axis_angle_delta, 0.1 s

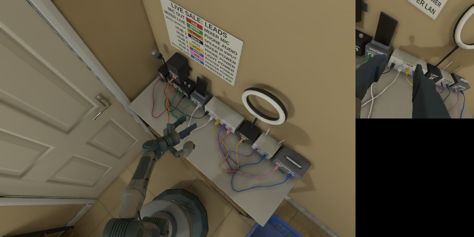R 560 34 1061, 84 -41 -35, -34 -91 23, 60. Base. Camera 273 -177 2046, 27 28 -92, 45 -88 -14

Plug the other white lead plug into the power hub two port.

position: -3.3 1.3 2.8; rotation: 0.61 0.60 0.52 5.0
